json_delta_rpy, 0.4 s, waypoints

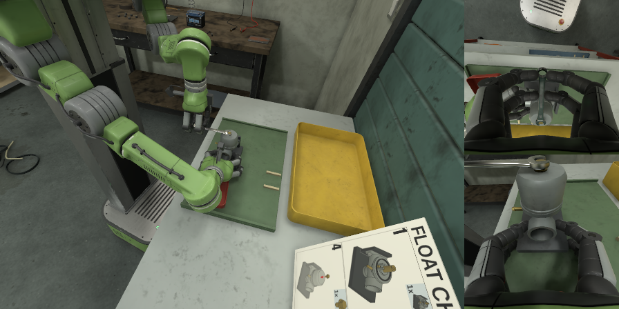R 450 -1 40, -18 86 -47, 98 21 0, 36, tips 18 -25 147, 18 27 147, -18 53 146, -18 -51 146. L 343 9 120, 0 0 -100, -23 97 0, 9, tips 18 13 129, 18 -12 129, -18 -11 128, -18 12 128. Base. Camera 657 -460 591, -26 64 -72, 90 43 7

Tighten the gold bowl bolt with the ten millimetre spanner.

{"right": {"position": {"x": 0.2, "y": 0.6, "z": -3.1}, "grip": 0.11, "thumb": {"thumb_x": 0.0, "thumb_y": 33.4, "thumb_z": -17.1}, "index": {"index_x": 0.0, "index_y": -48.7, "index_z": -27.4}, "middle": {"middle_x": 0.0, "middle_y": -58.7, "middle_z": -15.9}, "ring": {"ring_x": 0.0, "ring_y": 56.2, "ring_z": -14.9}}, "left": {"position": {"x": -2.2, "y": 15.0, "z": 0.8}, "rotation": {"roll": 0.0, "pitch": 0.1, "yaw": -8.0}, "grip": 0.00, "thumb": {"thumb_x": 0.8, "thumb_y": -9.5, "thumb_z": -6.1}, "index": {"index_x": 1.0, "index_y": 14.9, "index_z": -9.0}, "middle": {"middle_x": 1.0, "middle_y": 15.0, "middle_z": -11.0}, "ring": {"ring_x": 1.0, "ring_y": -14.0, "ring_z": -8.1}}, "base": {"forward": -0.1, "left": 0.1, "turn_left": 0.0}}
